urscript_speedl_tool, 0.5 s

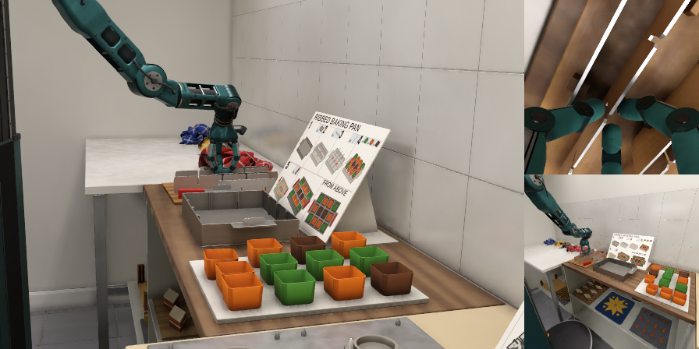R -119 365 1871, 0 100 0, 29 0 -96, 17, tips 0 -17 152, 15 8 152, -15 8 152. Base. Camera 424, 0 20 98, 100 -2 0

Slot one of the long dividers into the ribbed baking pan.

speedl(in_tool([0.000, 0.000, 0.000, 0.00, 0.00, 0.00]), a=5)
rq_move(252)
set_thumb([0.000, 0.011, -0.001])
set_index([-0.010, -0.005, 0.000])
set_middle([0.012, -0.007, 0.000])
set_base([0.000, 0.000, 0.000])
